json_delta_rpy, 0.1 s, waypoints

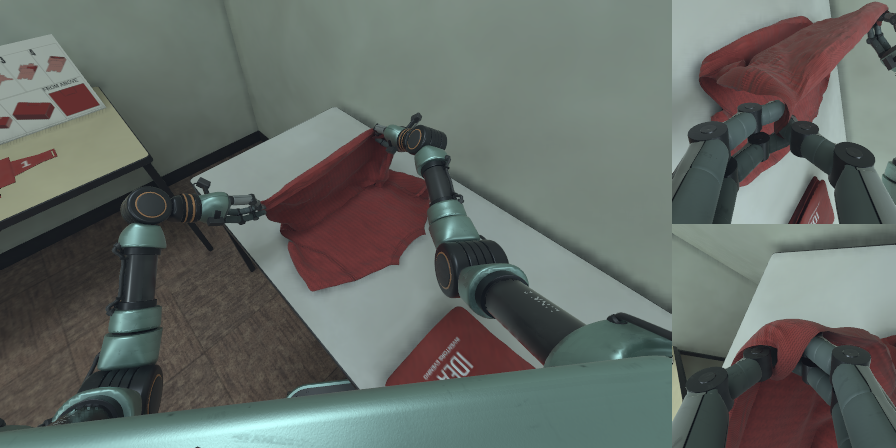R 818 -215 192, 83 24 -50, -19 -72 -66, 0, tips 0 -7 146, 12 2 147, -12 4 147. L 560 142 192, 39 -72 -57, 3 -61 79, 0, tips 0 2 145, 12 -7 147, -12 0 145. Base. Head -6 54. Camera 127 -7 710, 58 -6 -81, -10 -100 0

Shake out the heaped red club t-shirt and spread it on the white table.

{"right": {"position": {"x": -1.1, "y": -1.4, "z": 0.5}, "rotation": {"roll": 0.0, "pitch": -0.1, "yaw": 0.3}, "thumb": {"thumb_x": 0.0, "thumb_y": 30.6, "thumb_z": -20.7}, "index": {"index_x": 0.0, "index_y": -25.6, "index_z": -15.6}, "middle": {"middle_x": 0.0, "middle_y": -25.4, "middle_z": -15.1}}, "left": {"position": {"x": -1.3, "y": -0.9, "z": 0.7}, "rotation": {"roll": -0.1, "pitch": 0.2, "yaw": -0.2}, "thumb": {"thumb_x": 0.0, "thumb_y": -30.3, "thumb_z": -21.5}, "index": {"index_x": 0.0, "index_y": 26.0, "index_z": -14.8}, "middle": {"middle_x": 0.0, "middle_y": 19.3, "middle_z": -12.3}}, "base": {"forward": 8.0, "left": 4.9, "turn_left": 0.1}, "head": {"pan": -0.8, "tilt": 0.1}}
